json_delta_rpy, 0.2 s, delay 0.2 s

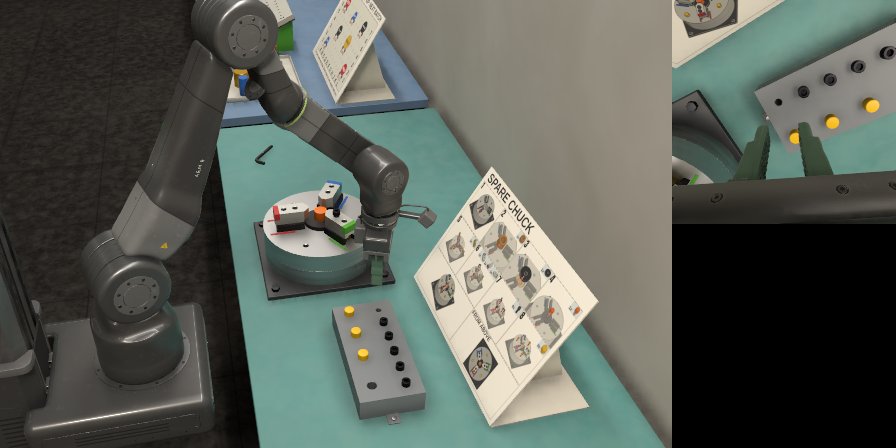R 508 80 148, 0 1 -100, -37 -93 -1, 28. Base. Camera 195 -969 1051, 17 79 -59, 98 -22 0

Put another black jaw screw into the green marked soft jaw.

{"arm": {"position": {"x": 0.5, "y": -4.4, "z": -16.6}}}
